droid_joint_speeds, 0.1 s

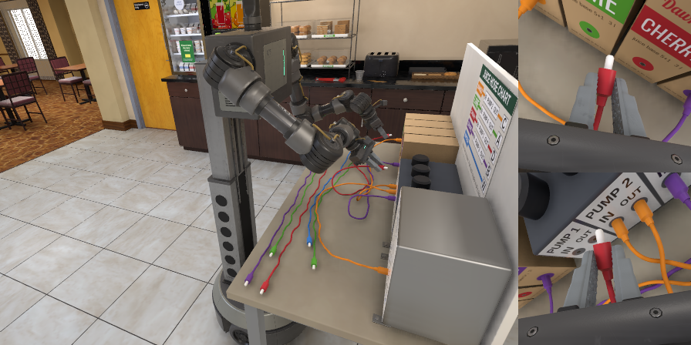R joints 51 4 -90 93 -27 -78 146, 521 83 138, 71 17 -68, -23 -86 -45, 17. L joints 3 18 14 112 -49 -78 62, 514 419 140, 57 23 -79, 36 -93 -2, 17. Torso joints 919. Base. Camera 561 -1073 715, -39 79 -47, 91 41 -7

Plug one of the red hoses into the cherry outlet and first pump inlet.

[0.08, -0.32, -0.07, -0.76, -0.06, 1.02, -0.14, 1.00, 0.21, -0.08, -0.07, -0.45, -0.38, -0.01, -0.29, 1.00, 0.004, 0.000, 0.000, 0.00]
